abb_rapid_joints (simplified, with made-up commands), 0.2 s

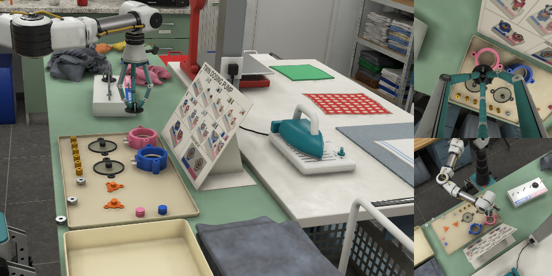R joints 85 62 -81 83 -94 93 -57, 556 -379 150, 0 -1 -100, -22 -98 0, 16, tips 0 -14 199, 12 7 200, -13 7 200. Torso joints 415. Base. Camera 61 -1924 752, 41 82 -40, 91 -42 7
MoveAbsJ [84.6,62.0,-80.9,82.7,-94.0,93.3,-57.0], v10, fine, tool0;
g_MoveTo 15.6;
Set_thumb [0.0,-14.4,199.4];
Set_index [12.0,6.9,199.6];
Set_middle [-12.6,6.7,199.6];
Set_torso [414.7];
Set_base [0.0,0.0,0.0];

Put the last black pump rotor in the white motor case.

MoveAbsJ [85.0,56.8,-80.4,86.2,-93.6,94.5,-53.9], v300, fine, tool0;
g_MoveTo 0.9;
Set_thumb [0.0,-9.6,198.0];
Set_index [5.1,3.0,197.0];
Set_middle [-4.9,3.2,196.5];
Set_base [0.1,0.1,0.0];
